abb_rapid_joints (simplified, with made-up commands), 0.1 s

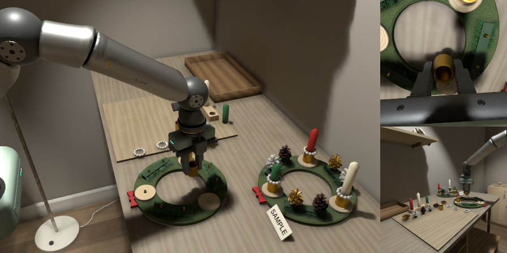R joints 27 39 20 87 -15 57 -105, 603 -135 973, 0 0 -100, 98 21 0, 29. Torso joints 539. Camera 387 -767 1572, 26 78 -57, 94 -33 -1
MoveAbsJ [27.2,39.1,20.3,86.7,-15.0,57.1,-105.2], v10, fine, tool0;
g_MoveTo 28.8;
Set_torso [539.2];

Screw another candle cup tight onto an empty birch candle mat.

MoveAbsJ [32.4,43.4,24.0,81.0,-18.7,59.7,-125.0], v300, fine, tool0;
g_MoveTo 20.6;
